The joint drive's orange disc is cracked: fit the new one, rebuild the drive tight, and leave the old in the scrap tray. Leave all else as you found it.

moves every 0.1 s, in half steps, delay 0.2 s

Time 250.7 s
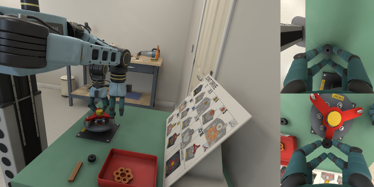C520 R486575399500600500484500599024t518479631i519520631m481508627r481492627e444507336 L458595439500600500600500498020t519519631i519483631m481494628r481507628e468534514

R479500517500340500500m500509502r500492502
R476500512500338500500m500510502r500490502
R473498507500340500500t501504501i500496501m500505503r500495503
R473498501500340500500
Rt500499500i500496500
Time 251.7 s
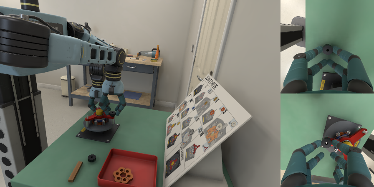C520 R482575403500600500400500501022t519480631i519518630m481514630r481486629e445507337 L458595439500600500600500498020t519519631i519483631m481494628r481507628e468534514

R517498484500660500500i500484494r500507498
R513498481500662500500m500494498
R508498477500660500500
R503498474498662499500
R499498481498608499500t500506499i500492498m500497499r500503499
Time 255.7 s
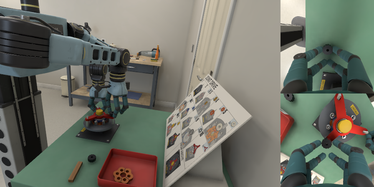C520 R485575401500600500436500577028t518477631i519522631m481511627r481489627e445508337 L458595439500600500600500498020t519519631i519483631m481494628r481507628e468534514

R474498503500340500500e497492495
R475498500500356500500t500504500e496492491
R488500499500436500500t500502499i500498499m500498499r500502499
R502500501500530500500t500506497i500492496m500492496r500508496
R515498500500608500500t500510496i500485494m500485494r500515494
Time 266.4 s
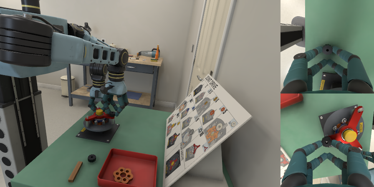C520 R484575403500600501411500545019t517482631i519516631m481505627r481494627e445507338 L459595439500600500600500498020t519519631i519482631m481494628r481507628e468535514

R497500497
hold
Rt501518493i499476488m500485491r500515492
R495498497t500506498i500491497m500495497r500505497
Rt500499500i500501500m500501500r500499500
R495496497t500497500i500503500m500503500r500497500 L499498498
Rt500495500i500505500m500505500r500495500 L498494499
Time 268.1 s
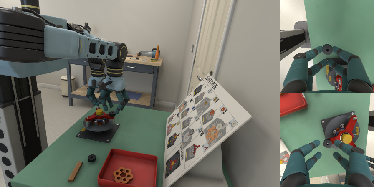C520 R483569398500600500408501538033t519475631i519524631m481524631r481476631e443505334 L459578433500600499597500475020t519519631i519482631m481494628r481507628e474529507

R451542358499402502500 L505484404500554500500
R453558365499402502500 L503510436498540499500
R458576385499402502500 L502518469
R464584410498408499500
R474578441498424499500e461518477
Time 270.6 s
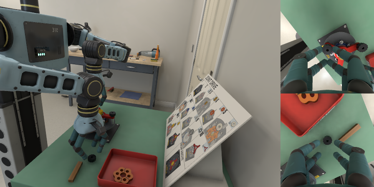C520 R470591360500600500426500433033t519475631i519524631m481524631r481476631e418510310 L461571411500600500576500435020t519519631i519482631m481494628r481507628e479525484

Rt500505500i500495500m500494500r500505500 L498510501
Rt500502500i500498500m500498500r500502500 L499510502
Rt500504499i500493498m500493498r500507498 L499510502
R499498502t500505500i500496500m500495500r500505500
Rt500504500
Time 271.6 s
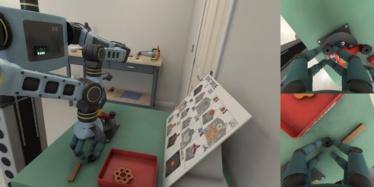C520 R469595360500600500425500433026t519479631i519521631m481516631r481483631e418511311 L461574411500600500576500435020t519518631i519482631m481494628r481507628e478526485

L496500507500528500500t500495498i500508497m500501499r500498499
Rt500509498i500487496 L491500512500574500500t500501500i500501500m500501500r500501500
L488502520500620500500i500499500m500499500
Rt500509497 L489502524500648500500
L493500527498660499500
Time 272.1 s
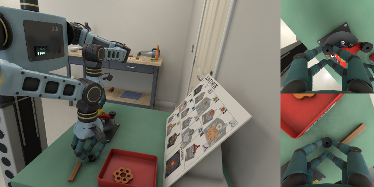C520 R469595360500600500425500433021t519482631i519518631m481507627r481493627e418511311 L460574411500600500567500426021t519519631i519482631m481493628r481507628e479525485

L497498528500662500500
L501498527500664500500t500498500i500501500
L507498527500664500500
L515500523500664500500
L520500520500664500500
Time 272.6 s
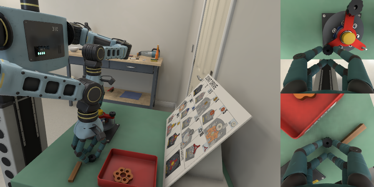C520 R470595360500600500425500433020t519482631i519519631m481507627r481493627e418511311 L460574416500600500470500405024t519521632i519481632m481492628r481508628e480520489

L521500514500664500500t500497499
L525498509500662500500
L524498502500662500500i500502499
L523498498500664500500
L522500494500664500500
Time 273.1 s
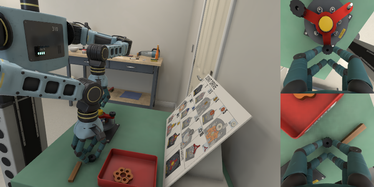C520 R469595360500600500425500433020t519482631i519519631m481507627r481493627e418511311 L463574419500600500401500485023t519520631i519481632m481492628r481508628e480516494

L520500487500664500500i500503499
L511500490500610500500t500505499i500497499m500490501r500510501
L500498500500516500500t500506499m500487502r500512502
L487498509500426500500i500497499m500487503r500512503
L481498516500368500500t500501500r500508502
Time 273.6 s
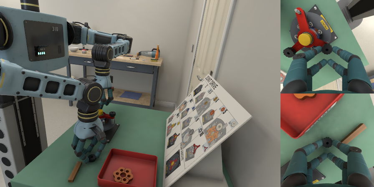C520 R470595361500600500425500433020t519482631i519519631m481507627r481493627e418511311 L468574417500600500439500579024t519519631i519480632m481491628r481509628e481513492

L475500514500346500500i500499500m500495501r500505501
L475500510500338500500t500499501m500497501
L472500503500336500500
L474500497500336500500
L473498491500336500500
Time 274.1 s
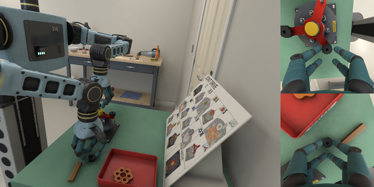C520 R469595361500600500425500433020t519482631i519519631m481507627r481493627e418511311 L464574419500600500400500508030t519524631i519477631m481478631r481522631e480516494

L477500486500336500500
L482500483500336500500
L485500479500336500500
L491500479500338500500
L496498476500338500500
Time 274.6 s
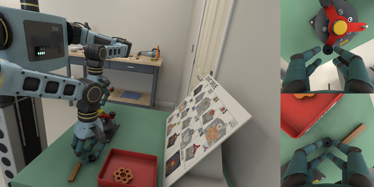C520 R469595361500600500425500433020t519482631i519519631m481507627r481493627e418511311 L460574417500600500440500420030t519523631i519477631m481477631r481522631e480519491

L502498476500336500500t500495500i500504501m500505500r500496501
L508500477500336500500
Rt500507498i500486495 L506500485501390498500t500495500i500505500m500505500r500496500
L498500499501484498500t500498499i500502499m500502499r500498499
L490498514500576500500t500495498i500507497m500507497r500493497
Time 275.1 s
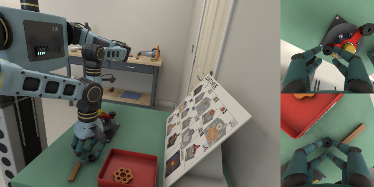C520 R469595360500600500425500433020t519482631i519519631m481507627r481493627e418511311 L460574412500600500545500411025t519520631i519479631m481480631r481520631e479524486

L489498524500632500500t500491497i500514495m500513495r500487495
L493498527500654500500t500489496i500517494m500516494r500485494
L499500529500662500500i500515494m500512495
L503500528500662500500t500487495i500515494m500508497r500492497
L507498527500664500500m500505498r500495498
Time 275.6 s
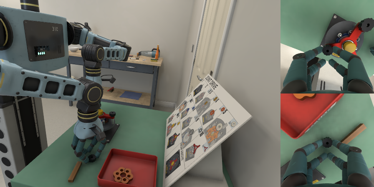C520 R470595360500600500425500433020t519482631i519519631m481507627r481493627e418511311 L459574414500600500514500401020t519519631i519483630m481492627r481509627e479523487

L512498524500664500500t500488496
L517498521500664500500i500516494
L521498516500664500500
L524498511500664500500
L523498506500664500500
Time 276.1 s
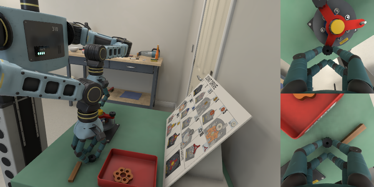C520 R470595360500600500425500433020t519482631i519519631m481507627r481493627e418511311 L461574418500600500417500444019t519518630i519483630m481494627r481507627e480518492

L525498500500662500500
L522498496500662500500
L520500489500664500500
L515498490500638500500
L510498494500590500500
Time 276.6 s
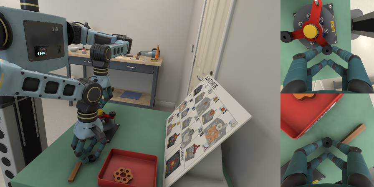C520 R469595360500600500425500433020t519482631i519519631m481507627r481493627e418511311 L466574418500600500413500549019t519518630i519482631m481494627r481507627e480514493

L504498499500544500500
hold
hold
Lt499491497i501517494m500504499r500496499
L501498504500492500500t499493498i501512496m500502499r500497499
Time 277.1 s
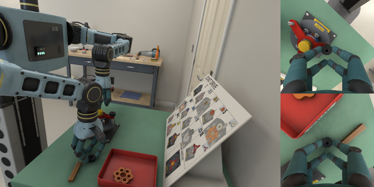C520 R469595360500600500425500433020t519482631i519519631m481507627r481493627e418511311 L468574416499600500457500590019t519517630i519481631m481494627r481507627e481512492

L495498509500450500500t500498500i500504499m500501500r500499500
L491498516500402500500t500501500i500499500m500499500r500501500
L485498519501362498500t500503500i500497500m500497500r500503500
L479498517500342500500t500504500i500496500m500496500r500504500
L474500512500338500500
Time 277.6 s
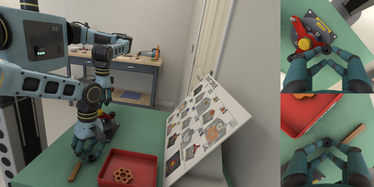C520 R469595360500600500425500433020t519482631i519519631m481507627r481493627e418511311 L467574417499600500441500581022t519518631i519480631m481493627r481507627e481513492

L472500505500336500500t500501500i500499500m500493501r500506501
L473500499500336500500t500501500m500491503r500509503
L472498495500336500500m500490503r500510503
L476498489500336500500m500492503r500508503e498518483
L479500486500336500500t500501500m500494502r500505502e498516477
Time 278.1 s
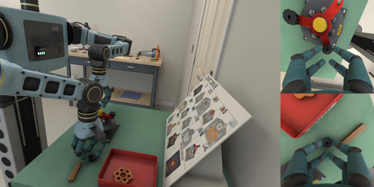C520 R469595361500600500425500433020t519482631i519519631m481507627r481493627e418511311 L463574419500600500401500486029t519522631i519477631m481486628r481514628e480516494

L484500481500336500500m500496501r500503501
L487500478500336500500
L494500476500336500500
L498498477500338500500t500496500i500505500m500505500r500495500
L504498476500336500500r500495500
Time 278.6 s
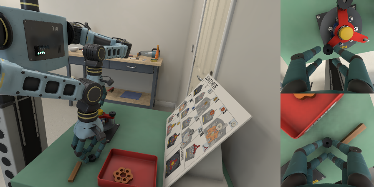C520 R469595360500600500425500433020t519482631i519519631m481507627r481493627e418511311 L460574416500600500469500405030t519523631i519477631m481478631r481522631e480520490

L507498481500354500500t500496500i500505500
L504500493501434498500t500499499i500502499m500502499r500498499
L496500507501532498500t500495498i500508497m500507497r500493497
L491500518500610500500t500491496i500515494m500513494r500487494
L491500527500648500500t500489496i500517493m500515494r500485494
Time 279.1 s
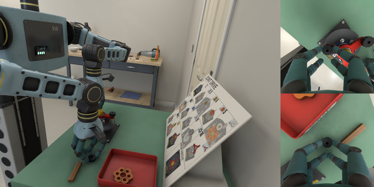C520 R469595360500600500425500433020t519482631i519519631m481507627r481493627e418511311 L460574411500600500563500422023t519520631i519481631m481482631r481517631e479524485

L495498528500660500500t500489497
L500498529500662500500i500516494r500494498
L505498526500662500500
L510498525499662502500
L515498523500664500500
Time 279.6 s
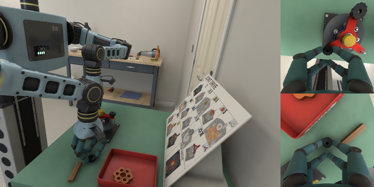C520 R469595360500600500425500433020t519482631i519519631m481507627r481493627e418511311 L460574415501600500481500402020t519519630i519483630m481494626r481506626e480520489

L518498517500664500500
L521498514500664500500
L523500508500664500500
L524498502500664500500
L523498498500664500500
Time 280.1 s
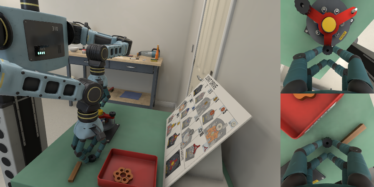C520 R470595360500600500425500433020t519482631i519519631m481507627r481493627e418511311 L463574418500600500404500474020t519518630i519483630m481494626r481506626e480516493

L521498491500664500500
L517498490500648500500t499493498i500513496m500504499r500497499
L507500498500566500500t500498500i500505499m500501500r500499500
L495500509500468500500t500501500i500499500m500499500r500501500
L485500517500390500500t500504500i500497500m500497500r500503500
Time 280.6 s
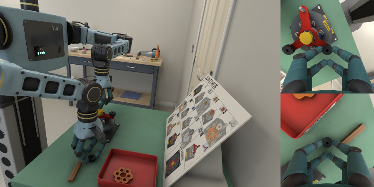C520 R469595360500600500425500433020t519482631i519519631m481507627r481493627e418511311 L467574417500600500433500574020t519518630i519482631m481493627r481506627e481512492

L481500518500352500500t500504500i500497500m500496500r500504500
L476500512500340500500i500498499
L474498505500338500500t500501500m500496501r500504501
L473498499501336498500m500492502r500508502
L473498493500336500500m500491503r500510503
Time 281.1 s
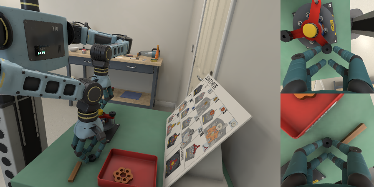C520 R470595361500600500425500433020t519482631i519519631m481507627r481493627e418511311 L465574419499600500404499530028t519522631i519478631m481490627r481510627e480514494

L476500489500336500500t499501500m500491503r500509503
L479500484500336500500m500493502r500507502
L484500481500336500500
L487500478500336500500i500500501m500497501r500503501
L494500478500336500500
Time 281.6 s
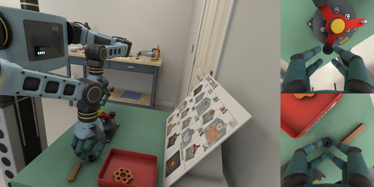C520 R469595361500600500425500433020t519482631i519519631m481507627r481493627e418511311 L460574417500600500440500420029t519523631i519477630m481479630r481521630e480519491

L498500477500336500500t500496501i500504501m500504501r500496501
L504498478501336498500i500505500
L508498479501346498500t500496500i500505500m500505500r500495500
Ri500485494 L508498486501386498500t500498499i500503499m500503499r500498499
L504500493500434500500t500495498i500508497m500507497r500493497
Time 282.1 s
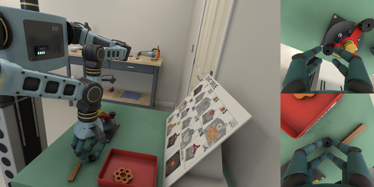C520 R469595360500600500425500433020t519482631i519519631m481507627r481493627e418511311 L460574413500600500535500406025t518521632i519479631m481480631r481520631e479524487

Lt500491496i500514494m500513494r500487494
Lt500489496i500517493m500515494r500485494
Lt500488496i500518493m500513495r500487495
Lm500507498r500493498
L496498507500528500500
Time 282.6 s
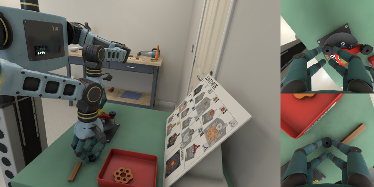C520 R469595360500600500425500433020t519482631i519518631m481507627r481493627e418511311 L461574411500600500576500435020t518519630i519482630m481493626r481507626e478526485

L491498512500574500500
L488498520500620500500
L489498524500648500500
L493498527500658500500
L499498529500662500500
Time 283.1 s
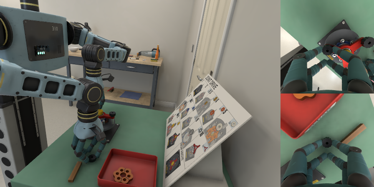C520 R469595360500600500425500433020t519482631i519518631m481507627r481493627e418511311 L460574412500600500554500416020t518518630i519482630m481494627r481506627e479524486

L503498528500662500500
L507498527500664500500
L512498524499664502500
L517498521499664502500
L521498516500664500500
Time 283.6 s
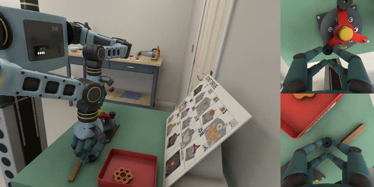C520 R469595360500600500425500433020t519482631i519518631m481507627r481493627e418511311 L460574416500600500450500413020t518519630i519483630m481494627r481506627e480519490

L522498510500664500500
L524498504500664500500
L523498500500664500500
L522498494500664500500
L520498489500664500500
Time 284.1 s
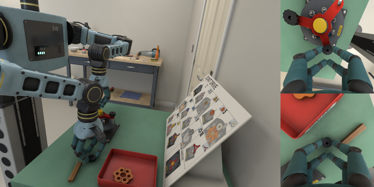C520 R469595360500600500425500433020t519481631i519518631m481507627r481493627e418511311 L464574419500600500400500507020t519518630i519483631m481494627r481506627e480515493

L512498493500610500500t500495499i500509497m500502499r500498499
L501498504500516500500t500501500i500501500m500500499r500500499
L490498514500424500500t500503500i500498500m500498500r500502500
L481500518500368500500t500505500i500497500m500496500r500504500
L477500515500344500500i500497500
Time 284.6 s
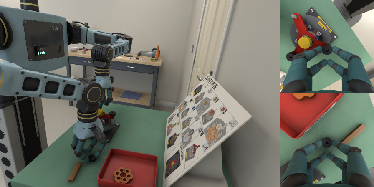C520 R469595360500600500425500433020t519481631i519518631m481507627r481493627e418511311 L467574417500600500438500578022t519519631i519480631m481493627r481507627e481513493

L473500507500338500500t500501500i500498499
L473500501500336500500t500499500m500497501r500503501
L472500497500336500500t500499500m500491502r500508502
L475498491501336498500t500500501m500490503r500510503e500516485
L476500487501336498500i500500501m500490503r500510503e499516479
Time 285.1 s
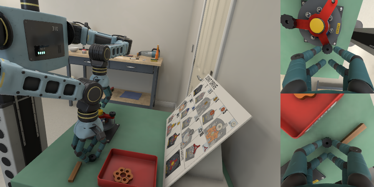C520 R469595361500600500425500433020t519481631i519518631m481507627r481493627e418511311 L464574419499600500400499497029t519522631i519477631m481489627r481511627e480516494

L482500483501336498500t500501500
L485500479500336500500m500496501r500504501
L492498477498336499500
L496498476500336500500
L502498478500336500500t500496500i500506499m500504500r500496500
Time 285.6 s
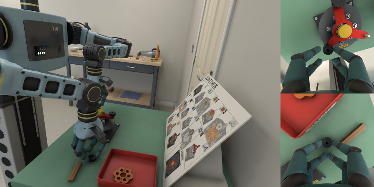C520 R469595360500600500425500433020t519481631i519518631m481507627r481493627e418511311 L460574416500600500459500409029t519523631i519477631m481478631r481521631e480519490

L506500479500338500500i500506499
L506500487t500496500
L498500499501484498500t500499500i500502500m500501500r500499500
L492500512501576498500t500495499i500508498m500507498r500493498
L490500522500632500500t500491496i500515494m500513495r500487495
